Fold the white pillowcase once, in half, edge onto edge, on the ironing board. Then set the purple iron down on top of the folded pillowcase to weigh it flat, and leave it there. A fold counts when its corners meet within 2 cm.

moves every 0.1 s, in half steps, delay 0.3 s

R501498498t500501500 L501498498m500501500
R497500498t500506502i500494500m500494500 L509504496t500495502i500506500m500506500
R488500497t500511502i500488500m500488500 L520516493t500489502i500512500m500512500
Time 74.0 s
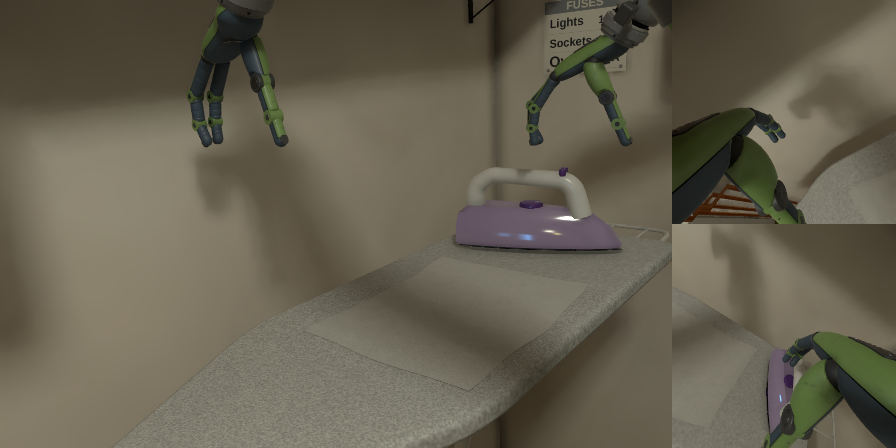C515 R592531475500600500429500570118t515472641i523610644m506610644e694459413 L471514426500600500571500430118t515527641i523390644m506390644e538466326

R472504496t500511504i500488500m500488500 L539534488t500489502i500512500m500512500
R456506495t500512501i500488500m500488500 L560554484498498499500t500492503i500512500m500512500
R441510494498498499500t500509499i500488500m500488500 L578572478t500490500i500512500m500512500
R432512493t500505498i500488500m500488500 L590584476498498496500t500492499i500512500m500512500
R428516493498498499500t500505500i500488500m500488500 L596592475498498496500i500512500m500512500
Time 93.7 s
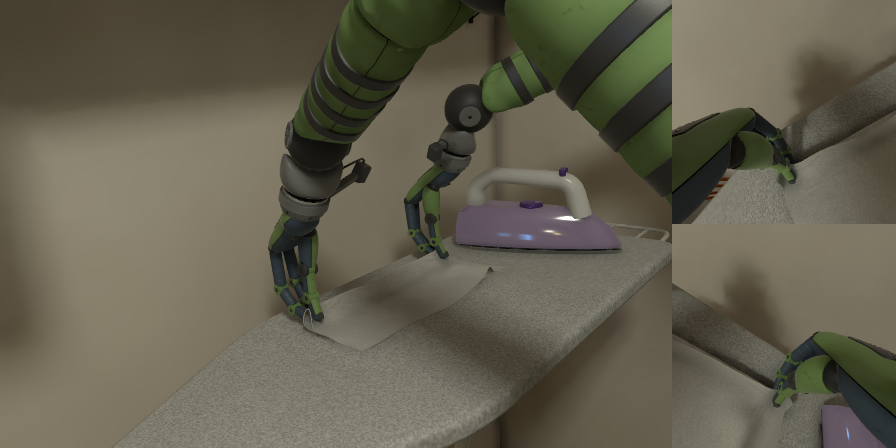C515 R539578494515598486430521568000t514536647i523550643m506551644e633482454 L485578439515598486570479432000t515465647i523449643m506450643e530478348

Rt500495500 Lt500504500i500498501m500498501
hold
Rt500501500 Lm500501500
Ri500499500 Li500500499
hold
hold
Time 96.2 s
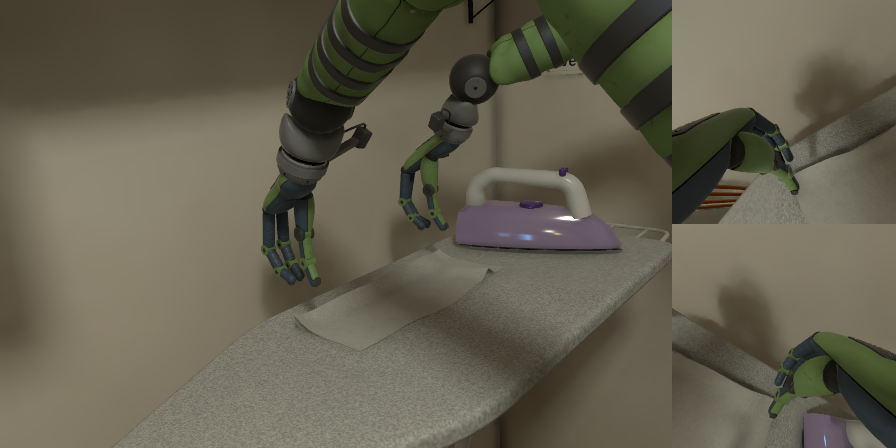C515 R538565495509599492429512569026t515521647i523562643m507562644e638476451 L485565440508599492571488431026t515479647i523438644m506439644e534473343

R583530425504502505500 L593530452508502507500
R568542438 L577542459
R549550455 L557552470
R528550475 L531550483
R512542486500500500500 L514542492
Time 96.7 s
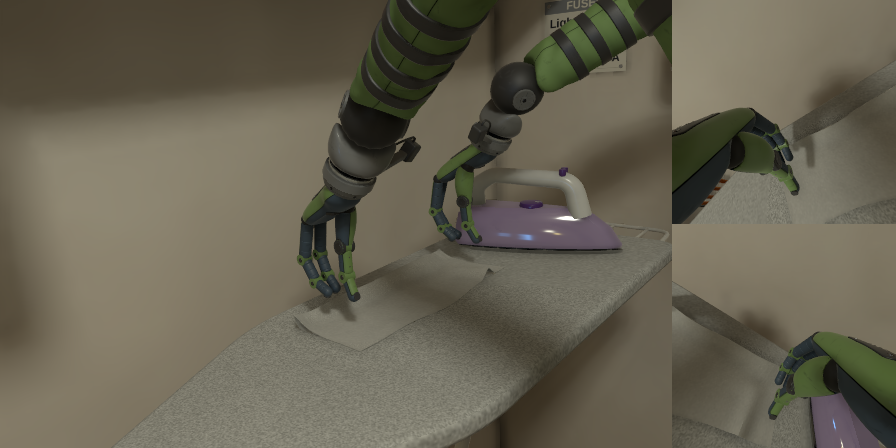C515 R552570482505600495429508570027t515520647i523562643m507562644e649468442 L500570432504600496571495430026t515480647i523438644m506438644e544465337

R506532494 L506532497
R502524497 L504526498
R501516498
hold
L501502498
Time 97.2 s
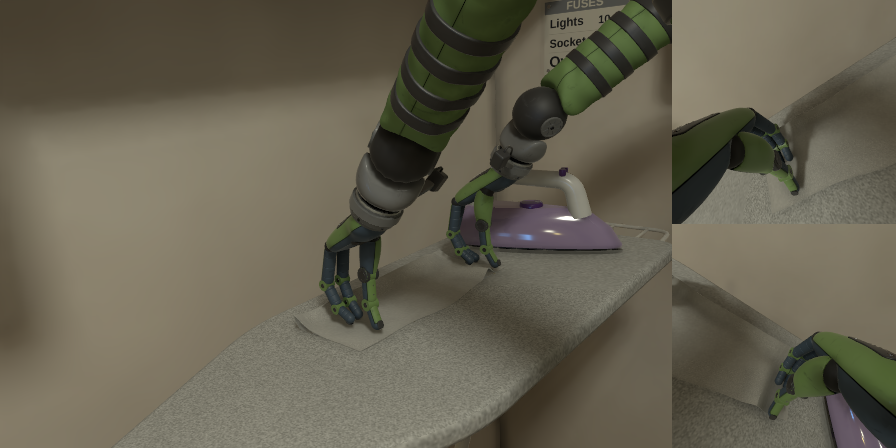C515 R555578479505600495430507571027t515520647i523562643m507562644e647467442 L503579430504600496571495430026t515480647i523438644m506438644e547465341

hold
Ri500500501
Rm499500500
R503500499 Lt500501500
R506500501
R510500506
R515500511
R517500514
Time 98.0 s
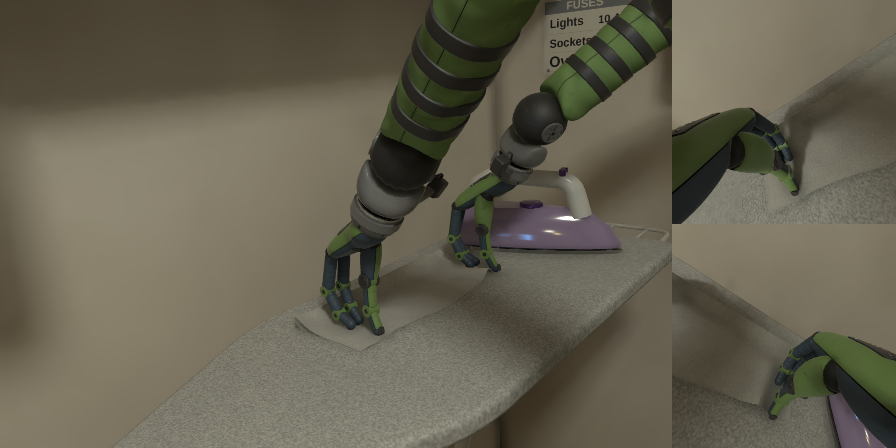C515 R555579480505600495430507571027t515520647i523562644m506562644e647468442 L503580430504600496571495430027t515480647i523438644m506438644e547466341

R517500514
R515500513
R513502510i500501500 Lt501501500
hold
R505500503
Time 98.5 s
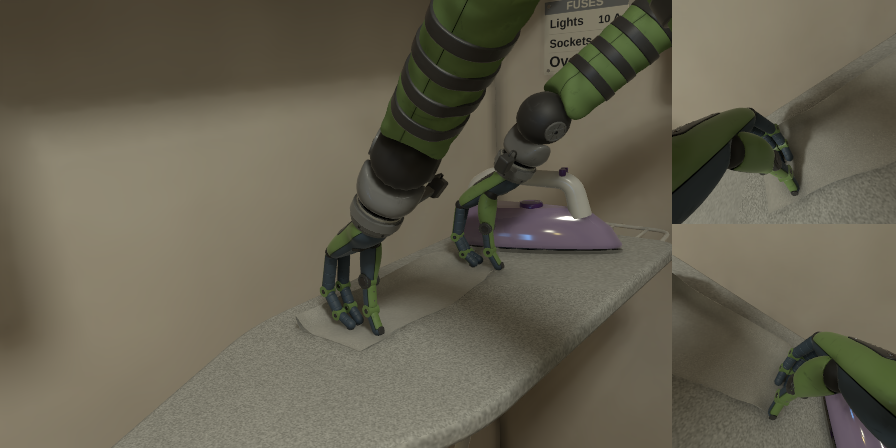C515 R557579482505600495429507570027t515520647i523561644m506562644e649468442 L503580430504600496571495430027t515480647i523438644m506438644e547466341

hold
Rt499500500
hold
R503498499 L501498498t500501499
R503484499i500502500 L501486498
R503466499 L501470498
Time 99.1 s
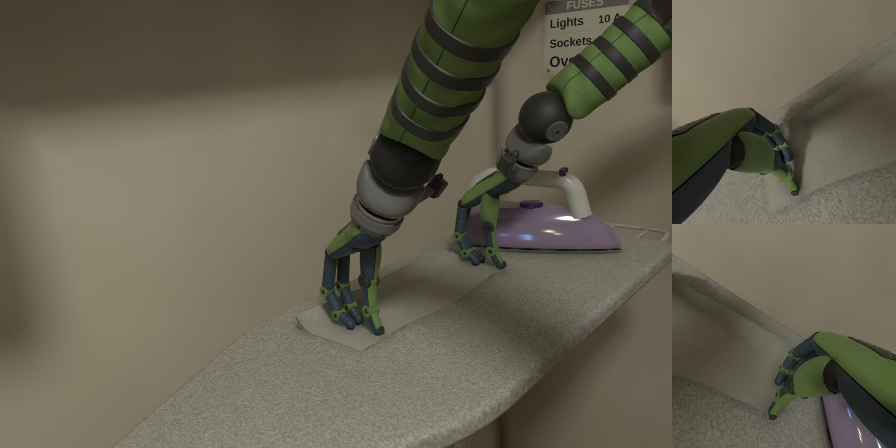C515 R558579483505600495429507571027t515520647i523561644m506562644e649468443 L503580430504600496571495430027t515480647i523438644m506439644e547466341

R501444498 L501448498
R503426499t500497500i500502500m501503500 L499430495t500502500
R507412504t500491500i500508500m501509500 L490422485
R513404510t501486499i500513500m500514500 L480418475501500503500
R523392516t501485498i500514500m500515500 L465414461
R531380523t500490499 L451410449502500504500
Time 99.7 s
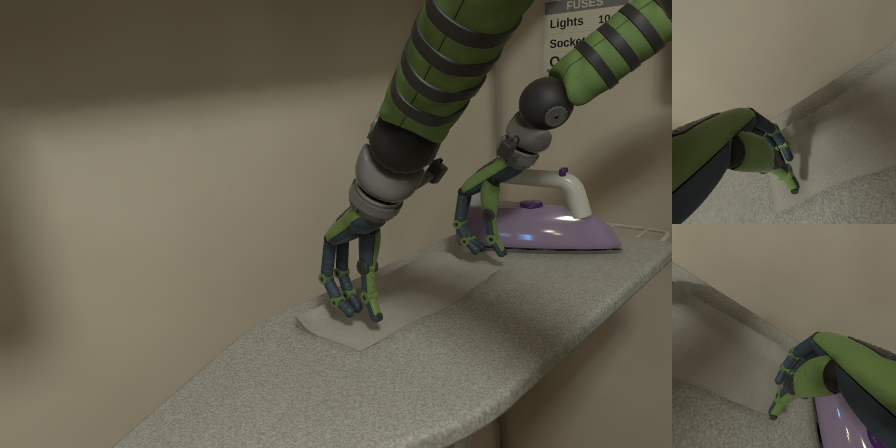C515 R559573483505600495430507571029t514519647i523564644m506562644e653466441 L503573430504600496571495430025t515478647i523438644m506438644e546464337

R541374529 L443404439503498502500
R547378534500502500500m500501500 L437402433505498503500
R545404531502514501500 L439404434
R538434527502526501500 L443412439502498504500
R530460520502538501500 L453428450
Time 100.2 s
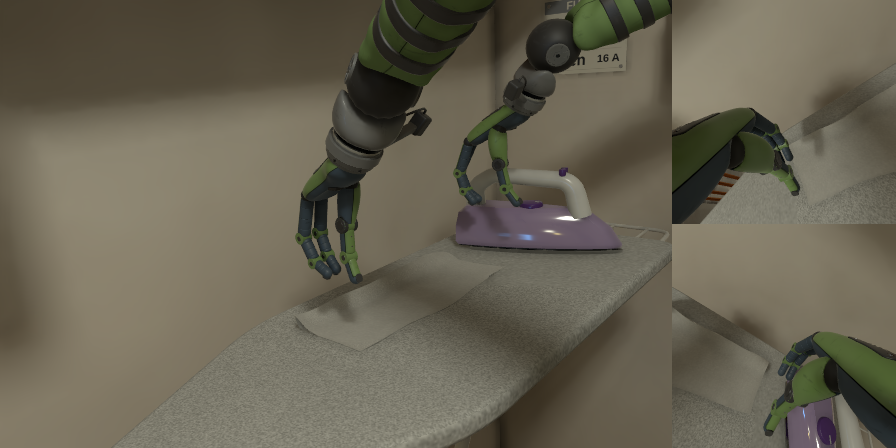C515 R564549487505600495430507571063t515502645i523580644m506580644e665462436 L495554422502600498571497430027t515480647i523438644m506438644e546461321

R527476518503544499500 L467446462501500503500
R523482516503548499500 L483468478
R523486516503548499500 L491484488502500501500
R523488516504548500500 L499494495
R525490517504548500500
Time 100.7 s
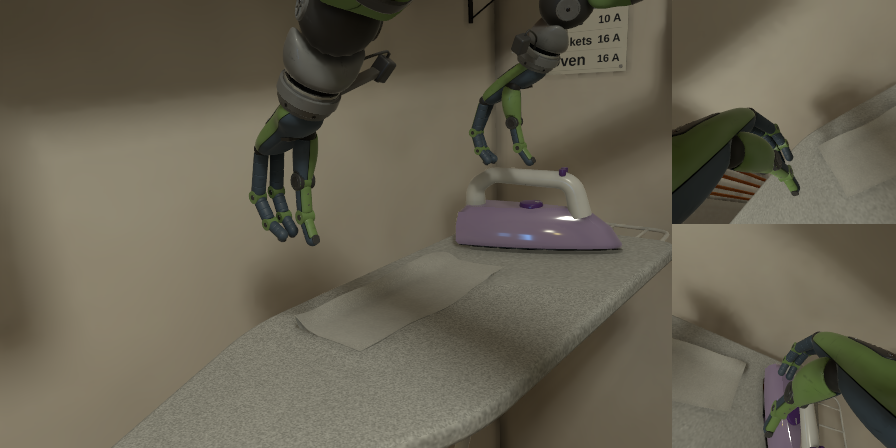C515 R571538493504600495446506584064t515501645i523580644m506580644e668461433 L485539412500600500572500430027t515480647i523438644m506438644e547460311

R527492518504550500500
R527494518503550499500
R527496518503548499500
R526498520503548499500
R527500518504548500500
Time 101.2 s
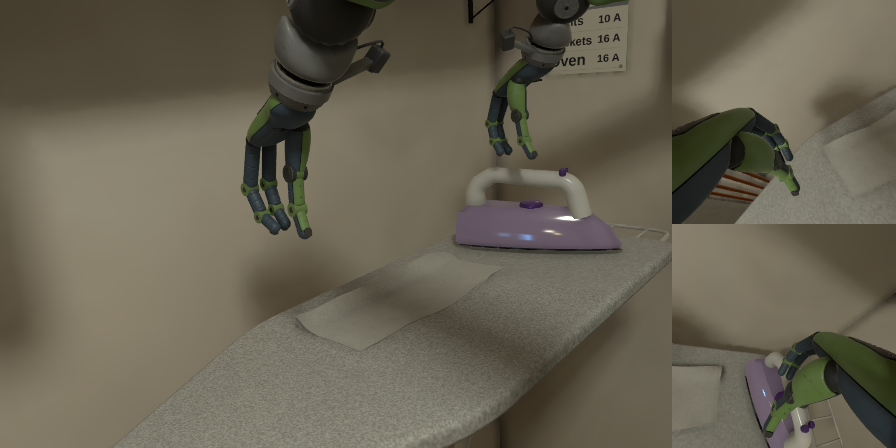C515 R575536496502600496476504597064t515501645i523580644m506580644e666461432 L484538411500600500572500431027t515480647i523438644m506438644e547460310

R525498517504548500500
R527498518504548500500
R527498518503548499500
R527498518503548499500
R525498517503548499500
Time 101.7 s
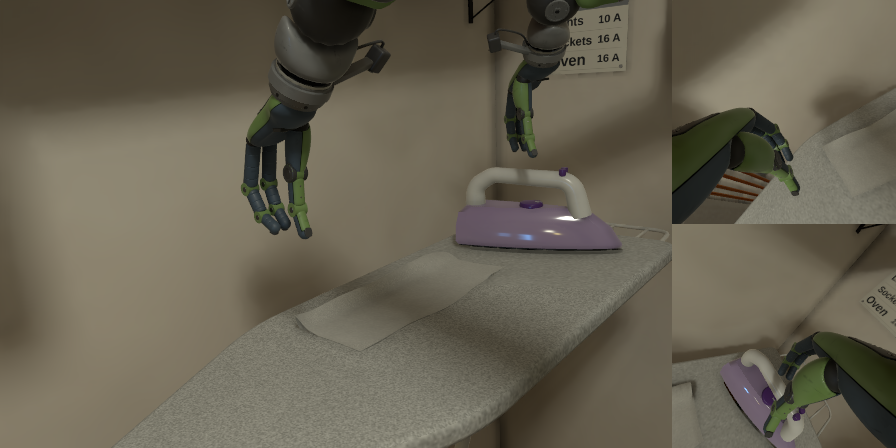C515 R580536500501600498510502600064t515501645i523580644m506580644e663461433 L484538411500600500572500431027t515480647i523438644m506438644e547460310

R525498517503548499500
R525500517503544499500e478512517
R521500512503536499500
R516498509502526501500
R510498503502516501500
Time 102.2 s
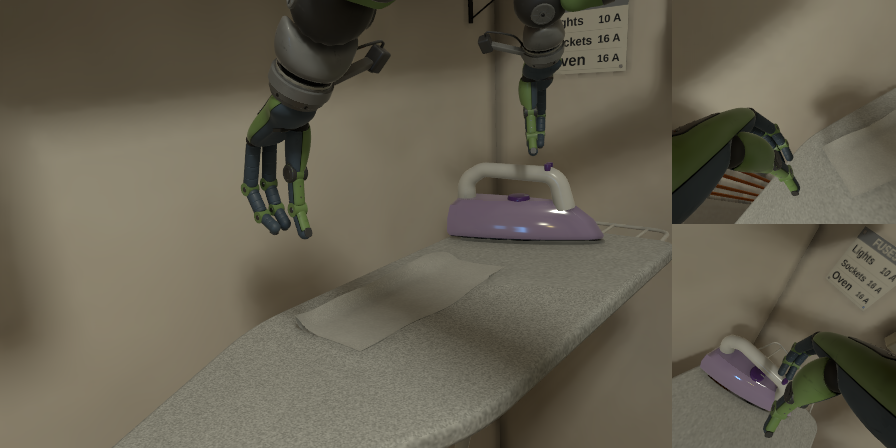C515 R585536504500600499542501591064t515501645i523580644m506580644e658463435 L484538411500600500572500431027t515480647i523438644m506438644e547460310

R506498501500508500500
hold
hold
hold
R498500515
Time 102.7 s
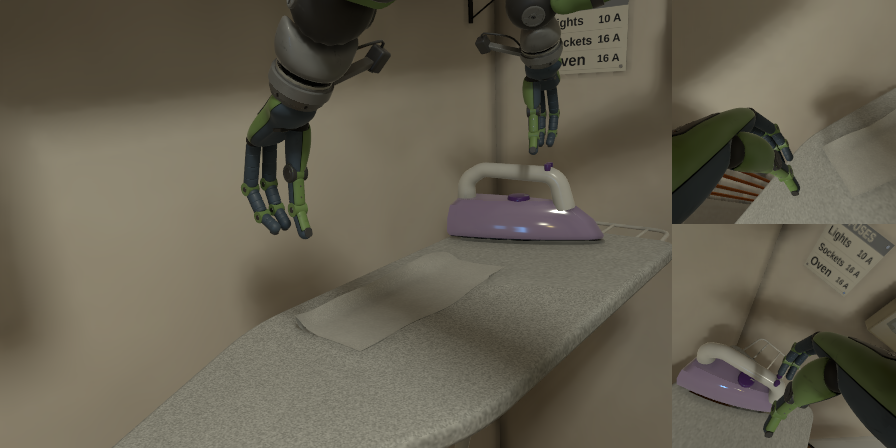C515 R587536506500600500555500584064t515501645i523580644m506580644e657464437 L484538411500600500572500431027t515480647i523438644m506438644e547460310

R494500534500502500500
R489502563
R488510581500504500500
R489536579
R492562562
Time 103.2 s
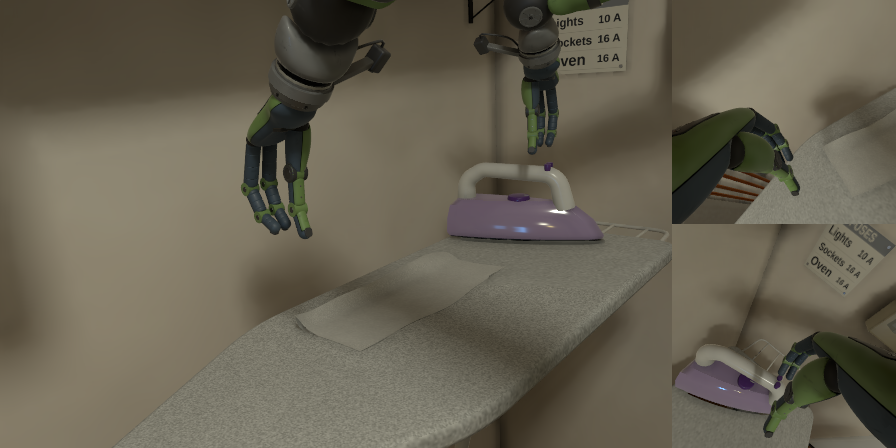C515 R586536509500600500555500583064t515501645i523580644m506580644e654465439 L484538411500600500572500431027t515480647i523438644m506438644e547460310

R495580536
R498584515
R501574503
R503558499
R503536499
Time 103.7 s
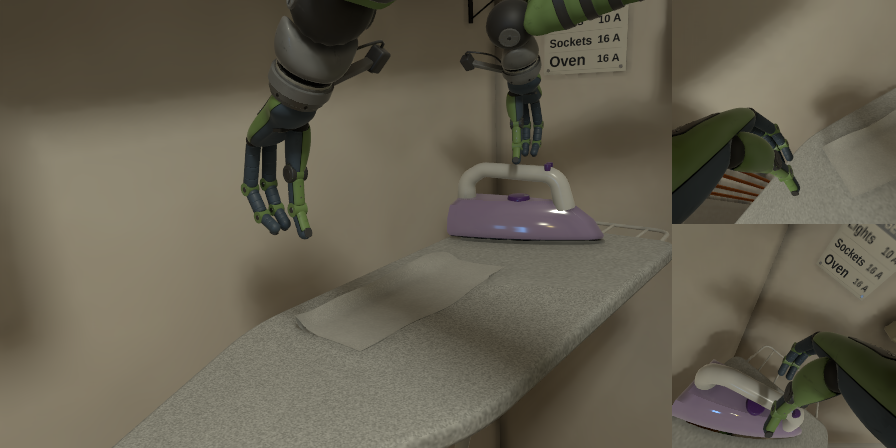C515 R584546522500600499557500582064t515501645i523580644m506580644e647470445 L484538411500600500572500431027t515480647i523438644m506438644e547460310

hold
R501506498
Rt500502500i500497500m500497500
Rt500504500i500495500m500495500
Ri500495500m500495500
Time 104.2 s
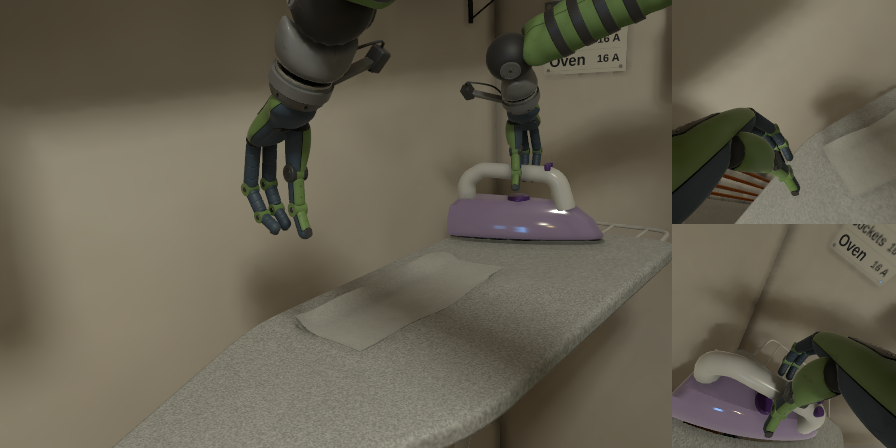C515 R584555522500600500557500583064t515501645i523580644m506580644e646471447 L484538411500600500572500431027t515480647i523438644m506438644e547460310

Rt500499500i500495500m500495500
Ri500495500m500495500
Ri500495500m500495500
Ri500495500m500495500
Ri500495500m500495500
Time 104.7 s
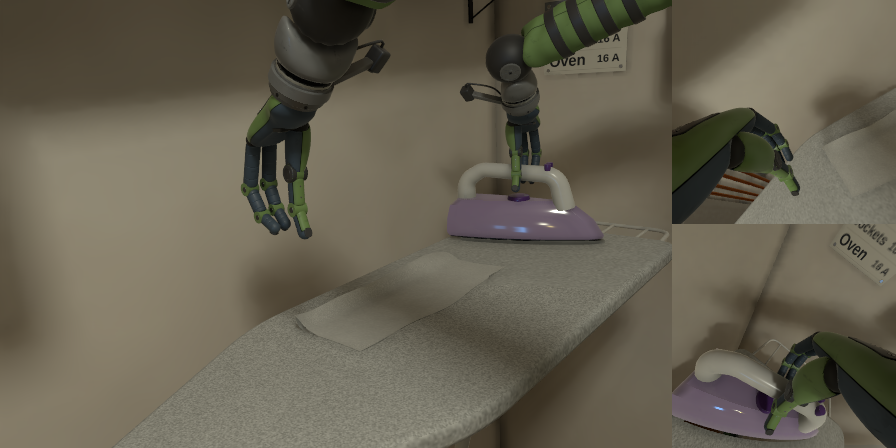C515 R584555522500600500556500583056t515503645i523573644m506573644e646471447 L484538411500600500572500431027t515480647i523438644m506438644e547460310

Ri500495500m500495500
Ri500495500m500495500
Ri500495500m500495500
Ri500495500m500495500
Ri500495500m500495500
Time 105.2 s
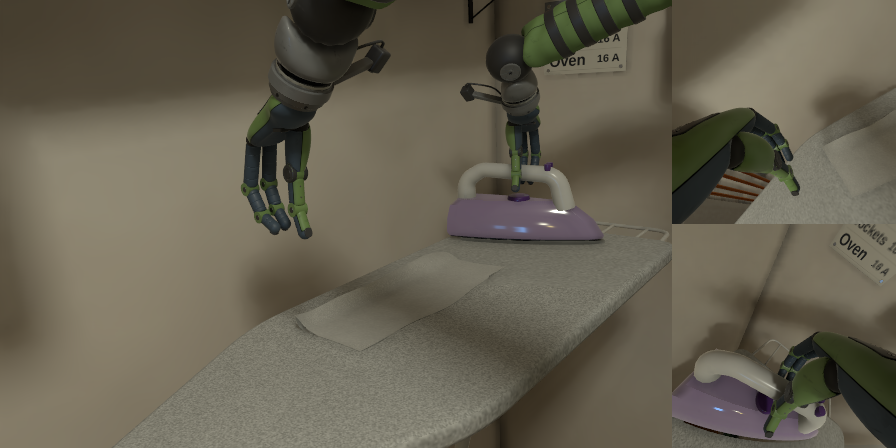C515 R584555522500600500557500582049t515502645i523565644m506565644e646471447 L484538411500600500572500431027t515480647i523438644m506438644e547460310

Ri500495500m500495500
Ri500495500m500495500
Ri500495500m500495500
Ri500495500m500495500
Ri500495500m500495500
